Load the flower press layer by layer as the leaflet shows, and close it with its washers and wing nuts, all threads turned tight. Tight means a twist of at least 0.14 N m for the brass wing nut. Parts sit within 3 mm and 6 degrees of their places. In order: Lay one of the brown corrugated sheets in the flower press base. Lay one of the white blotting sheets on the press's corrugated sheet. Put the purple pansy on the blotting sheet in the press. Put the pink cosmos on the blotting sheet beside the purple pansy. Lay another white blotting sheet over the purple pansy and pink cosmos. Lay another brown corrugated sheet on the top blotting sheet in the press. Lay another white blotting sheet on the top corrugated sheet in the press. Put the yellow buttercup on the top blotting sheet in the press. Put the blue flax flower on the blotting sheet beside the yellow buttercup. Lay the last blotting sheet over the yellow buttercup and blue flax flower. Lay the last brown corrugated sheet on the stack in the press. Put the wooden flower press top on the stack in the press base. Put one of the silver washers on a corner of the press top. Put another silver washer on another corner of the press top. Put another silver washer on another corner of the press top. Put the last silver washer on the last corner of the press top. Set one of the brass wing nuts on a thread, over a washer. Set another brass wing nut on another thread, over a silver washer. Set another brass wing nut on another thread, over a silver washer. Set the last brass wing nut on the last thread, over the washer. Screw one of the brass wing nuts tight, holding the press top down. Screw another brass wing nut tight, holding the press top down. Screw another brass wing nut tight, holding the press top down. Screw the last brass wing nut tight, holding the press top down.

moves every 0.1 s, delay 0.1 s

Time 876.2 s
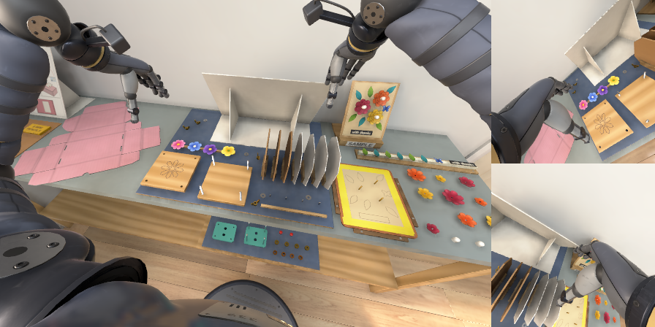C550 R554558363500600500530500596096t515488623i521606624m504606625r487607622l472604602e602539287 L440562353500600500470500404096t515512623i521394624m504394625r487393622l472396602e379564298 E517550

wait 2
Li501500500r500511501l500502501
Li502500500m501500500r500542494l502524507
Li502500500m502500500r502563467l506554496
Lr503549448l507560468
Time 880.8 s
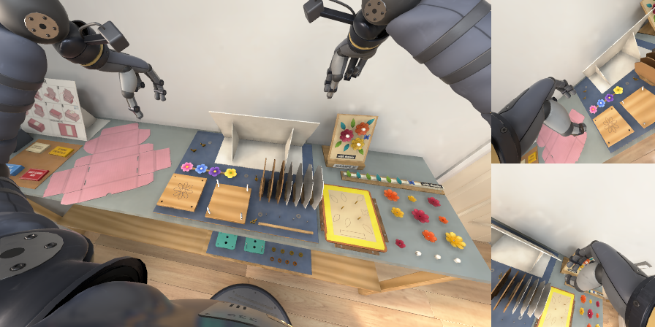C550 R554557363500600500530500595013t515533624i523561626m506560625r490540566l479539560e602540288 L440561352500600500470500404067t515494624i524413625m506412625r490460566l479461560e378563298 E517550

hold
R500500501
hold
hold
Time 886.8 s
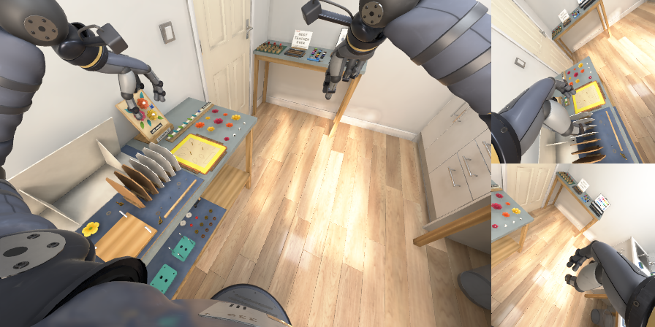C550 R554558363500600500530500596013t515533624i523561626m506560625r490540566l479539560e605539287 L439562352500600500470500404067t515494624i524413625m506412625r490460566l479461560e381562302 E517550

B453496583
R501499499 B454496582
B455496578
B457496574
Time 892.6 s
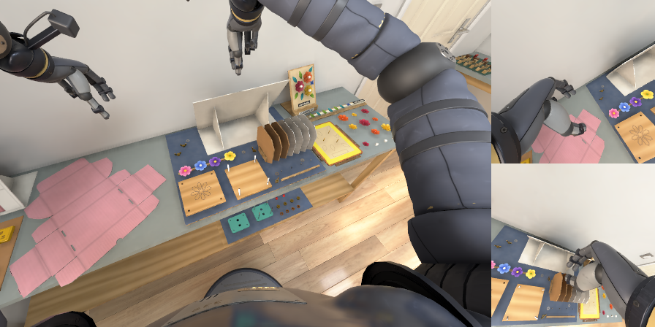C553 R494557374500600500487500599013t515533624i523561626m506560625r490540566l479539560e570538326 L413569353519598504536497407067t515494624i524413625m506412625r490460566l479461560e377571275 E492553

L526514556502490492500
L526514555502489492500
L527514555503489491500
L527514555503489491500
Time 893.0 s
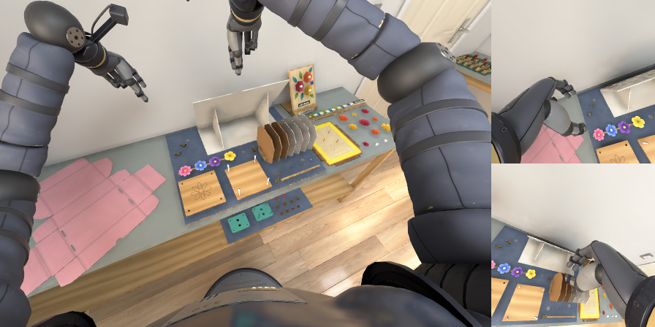C553 R494557374500600500487500599013t515533624i523561626m506560625r490540566l479539560e570538326 L424575377530595509549493413067t515494624i524413625m506412625r490460566l479461560e392573291 E492553

L526515555502489491500
L525514555502489491500
L523514551502490492500
L521511544502491493500
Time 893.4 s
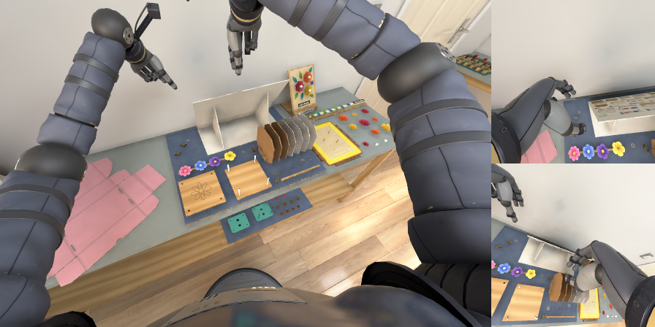C553 R494557374500600500487500599013t515533624i523561626m506560625r490540566l479539560e570538326 L436581401541590517560487421067t515494624i524413625m506412625r490460566l479461560e410570304 E492553

L515508532502493495500
L509506521502495497500
L503503510
L500501503
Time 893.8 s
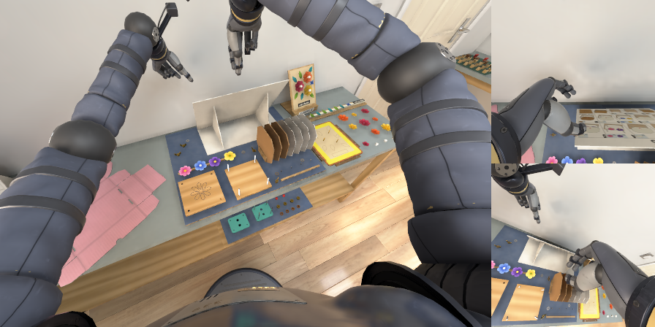C553 R494557374500600500487500599013t515533624i523561626m506560625r490540566l479539560e569538326 L444584416545586522567484427067t515494624i524413625m506412625r490460566l479461560e425562310 E492553

hold
hold
hold
R501501499499500500500
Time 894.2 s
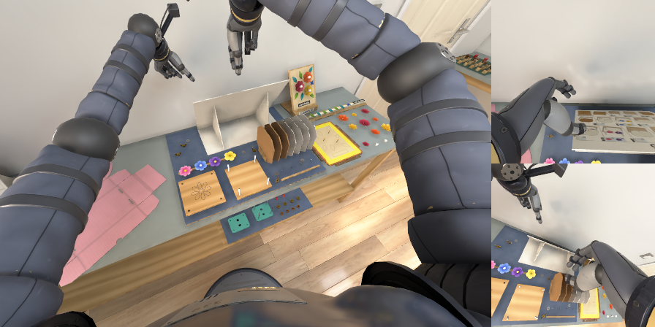C553 R494557374500600500487500599013t515533624i523561626m506560625r490540566l479539560e570538326 L444585417545586523567484428067t515494624i524413625m506412625r490460566l479461560e426562310 E492553

R500504498498500500500
R500508496496500501500
R500513494493499501500
R501516491490499502500
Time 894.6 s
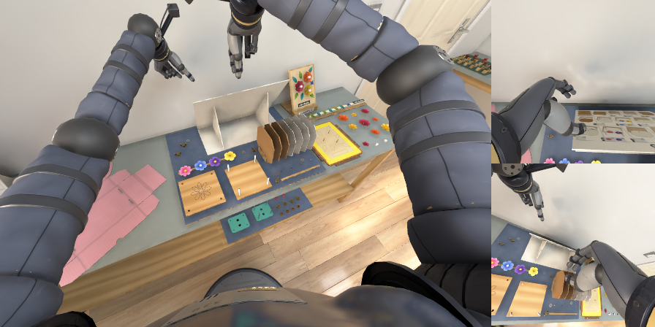C553 R494559373499600495486504599013t515533624i523561626m506560625r490540566l479539560e570539326 L444585417545586524567484428067t515494624i524413625m506412625r490460566l479461560e426562310 E492553

R501519489487499502500e503506500
R501523486485499502500
R501525483483499503500
R501526479480499504500
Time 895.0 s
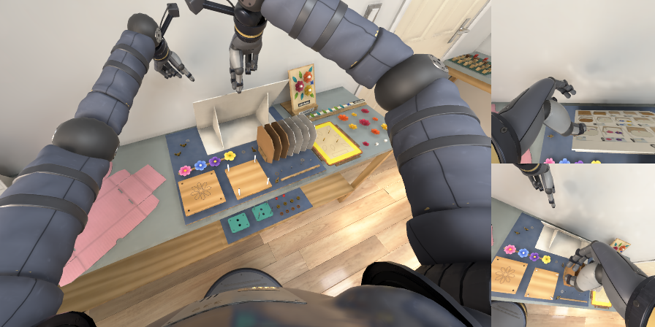C553 R494568367497597476484523596013t515533624i523561626m506560625r490540566l479539560e571542327 L444584417545586523567484428067t515494624i524413625m506412625r490460566l479461560e426562310 E492553

R501526476478499504500e505515500 Le501500500
R502526474476499505500e506514499 Le498497500
R502525471474499505500e505517499
R501522468472498506500e506519498
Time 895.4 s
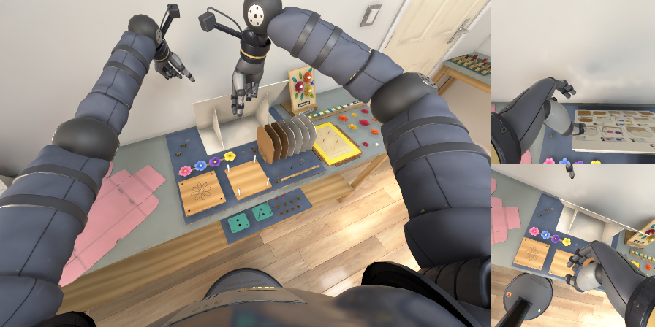C553 R495579355491583445480553583013t515533624i523561626m506560625r490540566l479539560e573550327 L444585417545586524567484428067t515494624i524413625m506412625r490460566l479461560e425562310 E492553

R501518467471498507500e507520497
R503514467469499508500e508522496
R503508467468499509500e507525495
R504504468467499510500e507527494
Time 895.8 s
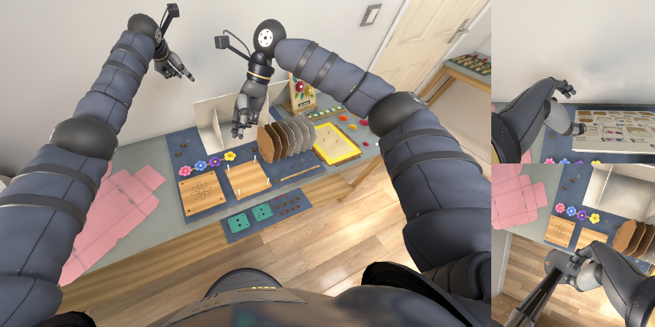C553 R495585339485550415471580552013t515533624i523561626m506560625r490540566l479539560e576558325 L444585417545586524567484428067t515494624i524413625m506412625r490460566l479461560e425562310 E492553

R504498470465500511500e508526493
R504493473463501511500e507526492
R502488477462502510500e506526491
R500484480460504509500e505528490
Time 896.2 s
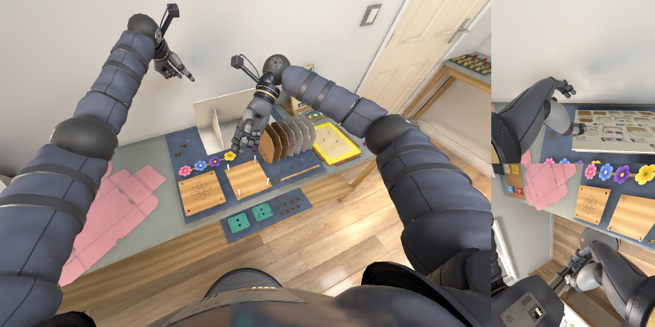C553 R497581327480498402458590506013t515533624i523561626m506560625r490540566l479539560e579570322 L444585417545586523567484428067t515494624i524413625m506412625r490460566l479461560e425562310 E492553

R498480483457504506500
R498477488453502502500
R499476494451499499500
R501477501449496498500
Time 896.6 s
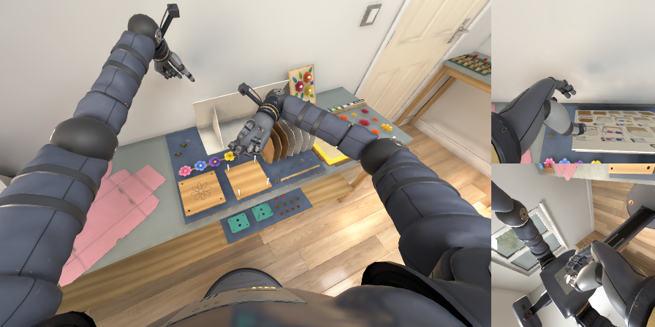C553 R496570321478438425451574453013t515533624i523561626m506560625r490540566l479539560e581582317 L444585417545586523567484428067t515494624i524413625m506412625r490460566l479461560e425562310 E492553

R505480508448492497500
R509485515449488498500e500532479
R513491522450484500500e500532477
R516499526450481502500e500531476
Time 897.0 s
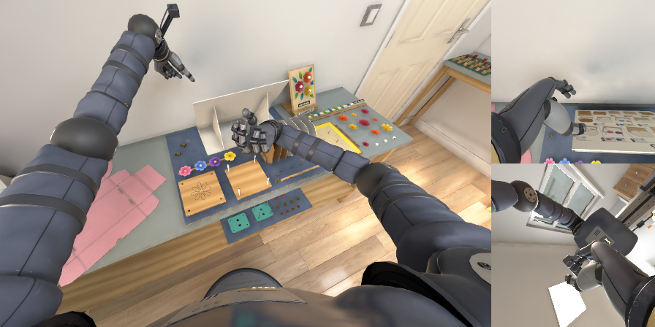C553 R499561329480403485463521410013t515532624i523561626m506560625r490540566l479539560e582595310 L444585417545586523567484428067t515494624i524413625m506412625r490460566l479461560e425562310 E492553

R518507529452478505500e501528474
R521515530454476509500e501526473
R522522530456476512500e501524473
R523530529458476515500e502523472
